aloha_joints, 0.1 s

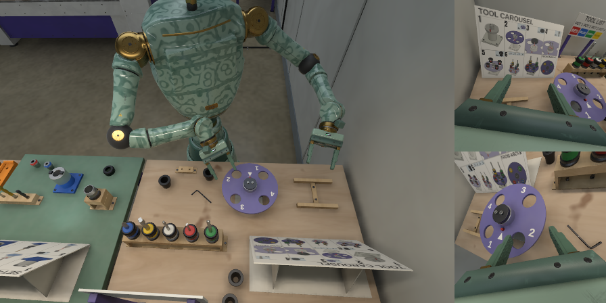R joints 56 31 -91 117 36 -90 -55, 441 -57 145, 66 18 -73, 1 -97 -23, 75. L joints 34 50 -37 87 -92 36 -54, 595 267 228, 69 -61 -40, -66 -75 1, 75. Torso joints 424. Base. Camera 921 -215 971, -56 20 -81, 38 93 -3
[0.600, 0.866, -0.637, 1.511, -1.609, 0.630, -0.949, 0.68, 0.978, 0.548, -1.591, 2.041, 0.628, -1.563, -0.961, 0.68, 0.424, 0.000, 0.000, 0.000]

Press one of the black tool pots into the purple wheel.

[0.600, 0.866, -0.638, 1.512, -1.611, 0.629, -0.947, 0.68, 0.967, 0.637, -1.680, 2.108, 0.459, -1.440, -1.059, 0.68, 0.424, 0.000, 0.000, 0.000]
